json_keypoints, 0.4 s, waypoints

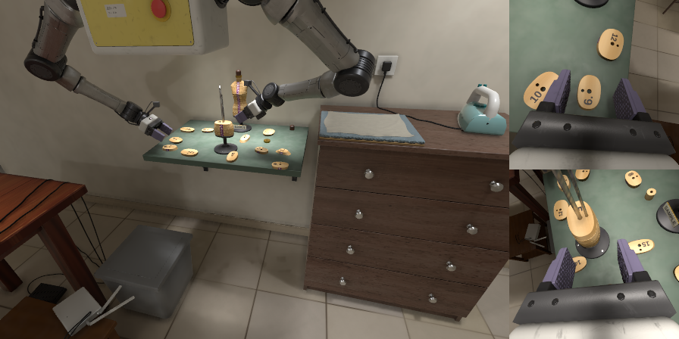R 356 -90 984, 12 81 -58, 99 -15 0, 62. L 299 274 896, 6 -81 -58, -100 -7 0, 63. Base. Camera -642 -407 1340, 83 23 -51, 25 -97 -3
{"right": {"points": [342.2, -187.2, 1053.6, 315.7, -84.2, 984.5, 397.1, -96.2, 984.4]}, "left": {"points": [292.3, 370.9, 965.9, 257.5, 271.0, 895.6, 340.7, 276.6, 895.9]}, "base": [0.0, 0.0, 0.000]}

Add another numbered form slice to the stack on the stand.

{"right": {"points": [342.3, -187.1, 1053.4, 315.7, -84.1, 984.4, 397.1, -96.1, 984.2]}, "left": {"points": [293.3, 367.3, 950.1, 257.6, 267.8, 879.6, 340.8, 272.7, 879.9]}, "base": [0.0, -0.2, 0.000]}
